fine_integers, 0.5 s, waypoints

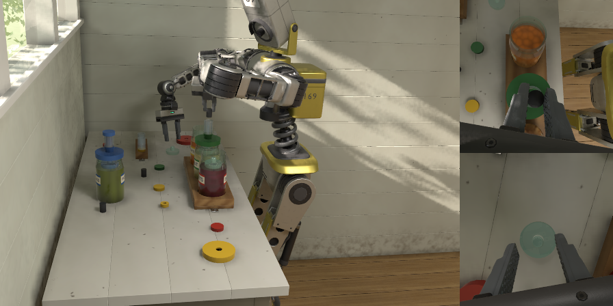R 362 -338 70, -12 23 -97, 90 45 0, 46. L 263 -2 293, -12 -49 -87, -97 23 0, 19. Base. Camera 518 1670 750, -19 -92 -34, -98 18 5
36246,-33810,7018,-15339,-24751,-2009,4572,26265,-215,29345,16695,-21167,4490,1918,0,0,0

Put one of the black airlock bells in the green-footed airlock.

36182,-33779,3381,-15339,-24747,-2001,4572,26365,-272,26877,16702,-21167,4488,1467,-14,0,1
